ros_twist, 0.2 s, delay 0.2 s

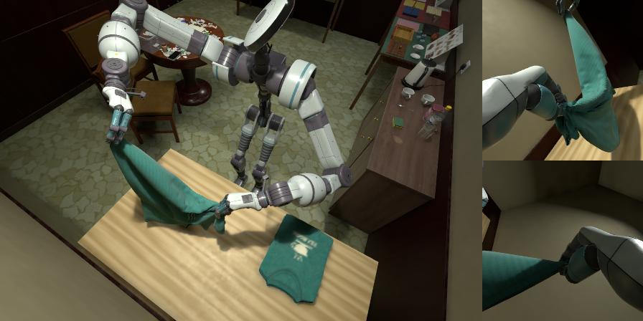R 776 -187 1444, 81 20 -55, 18 80 57, 0, tips 19 53 150, 27 70 154, 6 67 153. L 709 169 1134, 42 -44 -80, -55 58 -61, 0, tips 12 -51 152, 31 -59 153, 8 -69 157. Base. Camera 985 370 2012, -51 -24 -83, -49 87 5

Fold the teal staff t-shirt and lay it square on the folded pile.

right_twist: {linear: {x: 0.001, y: 0.013, z: 0.040}, angular: {x: -0.14, y: 0.00, z: 0.01}}
right_gripper: {position: 0.000}
right_thumb: {thumb_x: 0.000, thumb_y: 0.000, thumb_z: 0.000}
right_index: {index_x: 0.000, index_y: 0.000, index_z: 0.000}
right_middle: {middle_x: 0.000, middle_y: 0.000, middle_z: 0.000}
left_twist: {linear: {x: -0.002, y: -0.018, z: -0.022}, angular: {x: 0.00, y: 0.00, z: 0.00}}
left_gripper: {position: 0.000}
left_thumb: {thumb_x: 0.000, thumb_y: 0.000, thumb_z: 0.000}
left_index: {index_x: 0.000, index_y: 0.000, index_z: 0.000}
left_middle: {middle_x: 0.000, middle_y: 0.000, middle_z: 0.000}
cmd_vel: {linear: {x: 0.000, y: 0.000}, angular: {z: 0.00}}
